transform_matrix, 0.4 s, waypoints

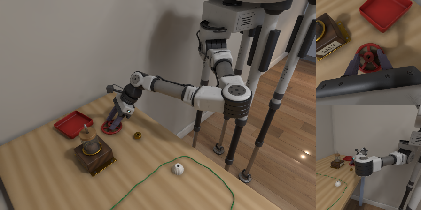R 747 3 890, 64 -6 -76, -9 -100 -1, 48. Base. Camera 876 679 1502, -36 -69 -62, -88 47 -2
matrix: 0.759 -0.095 0.644 0.747 -0.076 -0.996 -0.057 0.003 0.646 -0.005 -0.763 0.890; gripper: 0.048
base: 0.000 0.000 0.000

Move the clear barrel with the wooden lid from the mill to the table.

matrix: 0.760 -0.086 0.644 0.738 -0.069 -0.996 -0.052 0.010 0.646 -0.005 -0.763 0.916; gripper: 0.080
